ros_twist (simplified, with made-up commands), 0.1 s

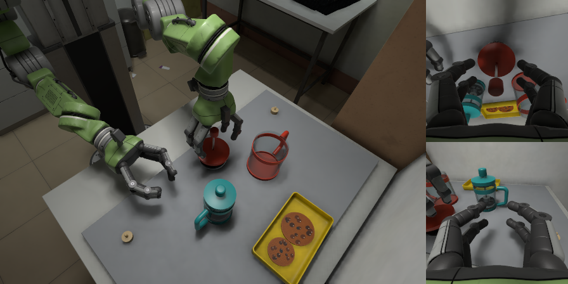R 578 -150 87, 95 20 -24, 20 -98 0, 36, tips 18 -26 147, 18 26 147, -18 26 147, -18 -26 147. L 585 11 105, 9 -2 -100, 17 99 0, 73, tips 19 43 147, 18 -47 147, -18 -47 147, -18 47 147. Base. Camera 825 -265 600, -39 44 -81, 71 70 4

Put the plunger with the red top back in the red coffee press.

right_twist: {linear: {x: 0.000, y: 0.000, z: 0.000}, angular: {x: 0.00, y: 0.00, z: 0.00}}
right_gripper: {position: 0.036}
right_thumb: {thumb_x: 0.000, thumb_y: 0.000, thumb_z: 0.000}
right_index: {index_x: 0.000, index_y: 0.000, index_z: 0.000}
right_middle: {middle_x: 0.000, middle_y: 0.000, middle_z: 0.000}
right_ring: {ring_x: 0.000, ring_y: 0.000, ring_z: 0.000}
left_twist: {linear: {x: 0.006, y: -0.008, z: 0.050}, angular: {x: -0.08, y: -0.45, z: -0.34}}
left_gripper: {position: 0.060}
left_thumb: {thumb_x: 0.000, thumb_y: 0.000, thumb_z: 0.000}
left_index: {index_x: 0.000, index_y: 0.050, index_z: 0.000}
left_middle: {middle_x: 0.000, middle_y: 0.037, middle_z: 0.000}
left_ring: {ring_x: 0.000, ring_y: -0.037, ring_z: 0.000}
cmd_vel: {linear: {x: 0.000, y: 0.000}, angular: {z: 0.00}}
